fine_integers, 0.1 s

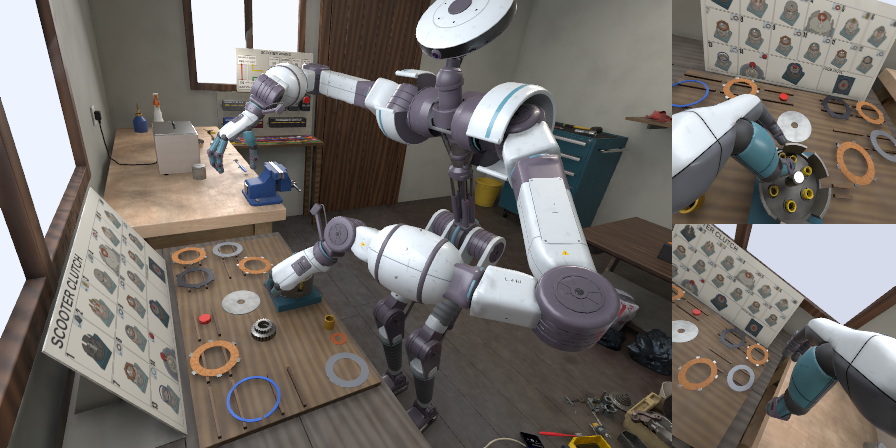R 600 -367 286, 0 1 -100, 100 0 0, 86, tips 22 5 153, 30 111 155, 6 112 154. L 616 10 81, -7 -64 -76, -95 -19 25, 15, tips 21 -33 153, 23 -83 155, 9 -54 93. Base. Camera 953 734 647, -51 -74 -44, -84 53 8
59997,-36695,28644,-22224,-22119,-106,8596,2170,491,15328,2985,11088,15475,584,11167,15437,61598,1045,8131,19972,-14991,4626,1525,2145,-3302,15329,2274,-8301,15485,892,-5433,9253,0,0,0

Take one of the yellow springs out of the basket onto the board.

59991,-36699,28625,-22181,-22131,-112,8621,2184,494,15325,2987,11057,15472,580,11198,15435,61548,994,7716,19987,-14989,4624,1541,2156,-3310,15331,2307,-8304,15483,890,-5429,9260,-1,-10,-1
